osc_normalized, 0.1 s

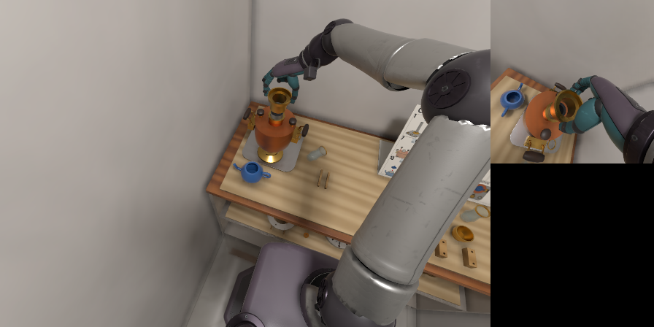R 568 269 348, 0 0 -100, 11 99 0, 70, tips 15 4 125, 24 90 125, 6 89 125, -10 42 56, -22 42 51. Base. Camera 6 178 858, 48 18 -86, 35 -94 0

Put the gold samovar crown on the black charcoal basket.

[0.000, -0.001, -0.020, 0.002, -0.006, 0.000, -0.16, 0.000, 0.000, 0.000, 0.000, 0.000, 0.000, 0.000, 0.000, 0.000, 0.000, 0.000, 0.000, 0.000, 0.000, 0.000, 0.000, 0.000, 0.000]
